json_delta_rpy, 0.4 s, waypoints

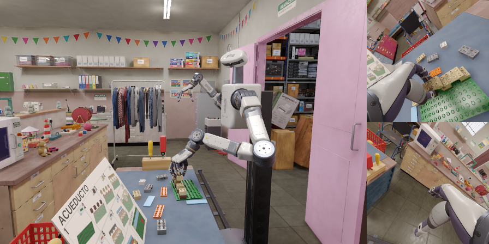R 339 -477 452, 0 0 -100, 100 0 0, 96, tips 15 -12 123, 21 106 124, 4 106 125, -13 107 122, -28 104 102. L 435 295 100, -1 -1 -100, -99 -15 1, 26, tips 16 -25 124, 24 -66 125, 7 -67 125, -10 -43 56, -22 -42 51. Base. Camera 491 1399 522, -7 -99 -13, -100 7 0

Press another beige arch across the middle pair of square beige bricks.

{"right": {"position": {"x": 0.6, "y": -0.3, "z": -0.3}, "rotation": {"roll": 0.0, "pitch": 0.1, "yaw": 0.0}}, "left": {"position": {"x": -0.7, "y": -0.1, "z": -12.7}, "rotation": {"roll": 0.2, "pitch": 0.1, "yaw": 0.3}, "grip": 0.12, "thumb": {"thumb_x": 2.4, "thumb_y": -19.6, "thumb_z": -5.9}, "index": {"index_x": -1.6, "index_y": 10.8, "index_z": -2.9}, "middle": {"middle_x": -0.5, "middle_y": 8.7, "middle_z": -2.9}, "ring": {"ring_x": -0.1, "ring_y": -0.3, "ring_z": -0.3}, "little": {"little_x": 0.8, "little_y": 1.0, "little_z": 1.0}}, "base": {"forward": 0.0, "left": 0.1, "turn_left": 0.0}}
